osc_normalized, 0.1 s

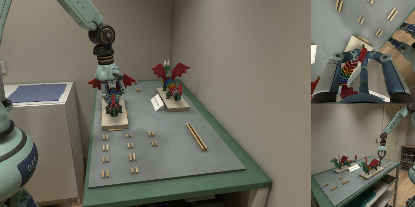R 360 178 145, 8 0 -100, -99 -8 -8, 8, tips 0 -16 147, 7 7 144, -7 7 144. Base. Camera 425 -735 514, 11 91 -39, 99 -11 1

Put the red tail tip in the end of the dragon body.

[0.005, 0.001, -0.013, 0.000, 0.000, 0.000, 1.00, 0.000, 0.000, 0.000, 0.000, 0.000, 0.000, 0.000, 0.000, 0.000, 0.000, 0.000, 0.000]
